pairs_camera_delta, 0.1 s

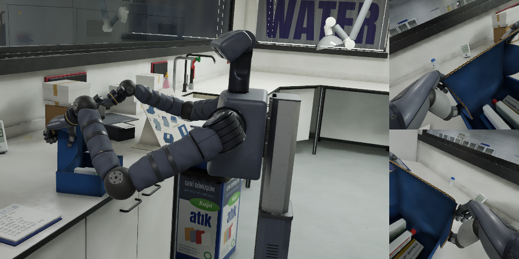R -430 -15 1797, -25 96 -9, -96 -26 -12, 32, tips 14 27 123, 20 72 125, 4 76 125, -12 79 122, -27 81 109. L -468 41 1560, -14 81 56, 89 35 -28, 41, tips 13 -20 124, 21 -75 125, 4 -77 125, -12 -78 122, -27 -80 109. Base. Camera 622, 6 -97 -23

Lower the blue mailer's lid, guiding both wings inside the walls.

R: position x=+2 y=+6 z=-10 rotation rx=-0.7 ry=-3.3 rz=-3.7 grip=+20 thumb thumb_x=+2 thumb_y=-16 thumb_z=+1 index index_x=+1 index_y=+8 index_z=+1 middle middle_x=+0 middle_y=+2 middle_z=+1 ring ring_x=+0 ring_y=-1 ring_z=+0 little little_x=+0 little_y=+0 little_z=+0 | L: position x=+4 y=+0 z=+9 rotation rx=+0.0 ry=+4.5 rz=-1.7 grip=-12 thumb thumb_x=+3 thumb_y=-8 thumb_z=-1 index index_x=+0 index_y=+4 index_z=+0 middle middle_x=+0 middle_y=+4 middle_z=+0 ring ring_x=+0 ring_y=+7 ring_z=+0 little little_x=+0 little_y=+7 little_z=+0 | base forward=+0 left=+0 turn_left=+0.0
